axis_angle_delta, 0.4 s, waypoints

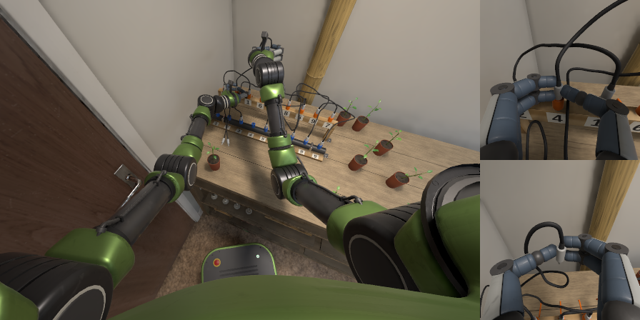R 826 -233 1212, 82 -55 -16, -54 -83 8, 5, tips 0 -11 128, 12 10 130, -12 11 130. L 859 -100 1022, 89 -41 -19, -43 -90 -8, 4, tips 0 9 126, 12 -12 130, -12 -13 130. Base. Camera 95 -8 1611, 51 -7 -86, -13 -99 0

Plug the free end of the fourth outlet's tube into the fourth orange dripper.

right position: 0.4 -0.1 -0.3; rotation: 0.49 0.87 0.02 0.2; gripper: 0.0; thumb: 0.0 0.6 -0.3; index: 0.0 -0.5 -0.3; middle: 0.0 -0.7 -0.4
left position: -0.1 0.1 -0.2; rotation: -0.97 0.24 0.02 1.0; gripper: 0.0; thumb: 0.0 -1.1 -0.6; index: 0.0 1.1 -0.6; middle: 0.0 1.2 -0.5
